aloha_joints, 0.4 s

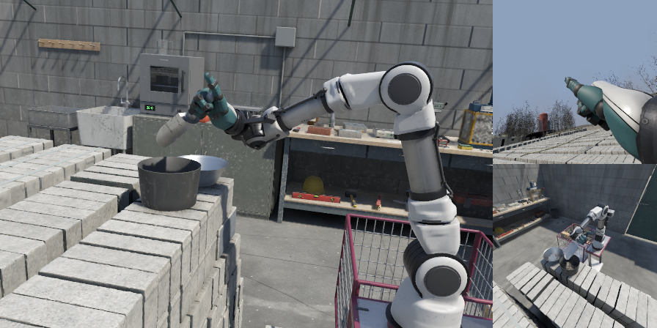R joints 88 12 -16 108 123 83 -86, 366 -673 1364, 95 -26 -15, -3 -60 80, 0, tips 70 93 80, 22 41 62, 6 39 53, -12 41 47. Camera 1179 -399 1481, -95 -17 -26, -20 98 7
[1.544, 0.211, -0.287, 1.878, 2.139, 1.456, -1.505, 0.00, 0.070, 0.093, 0.080, 0.022, 0.041, 0.062, 0.006, 0.039, 0.053, -0.012, 0.041, 0.047]

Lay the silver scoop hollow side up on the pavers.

[1.538, 0.217, -0.285, 1.876, 2.130, 1.470, -1.535, 0.00, 0.064, 0.096, 0.079, 0.022, 0.043, 0.060, 0.005, 0.043, 0.054, -0.012, 0.043, 0.047]
